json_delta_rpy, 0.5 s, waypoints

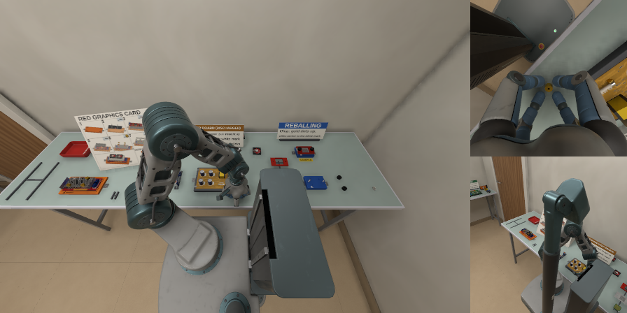R -66 -235 18, 0 0 -100, 0 -100 0, 28, tips 0 -23 157, 23 0 157, 0 23 157, -23 0 157. Base. Head -90 52. Camera -60 88 746, 0 -62 -79, -100 0 0

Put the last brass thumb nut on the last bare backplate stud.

{"arm": {"position": {"x": 0.0, "y": 0.0, "z": -0.1}, "rotation": {"roll": -0.2, "pitch": -0.1, "yaw": -0.3}, "grip": 0.06, "thumb": {"thumb_x": 0.0, "thumb_y": 9.7, "thumb_z": 0.2}, "index": {"index_x": -9.8, "index_y": 0.0, "index_z": 0.1}, "middle": {"middle_x": 0.0, "middle_y": -9.6, "middle_z": 0.1}, "ring": {"ring_x": 9.6, "ring_y": 0.0, "ring_z": 0.0}}, "base": {"forward": -0.2, "left": 0.0, "turn_left": 0.0}}
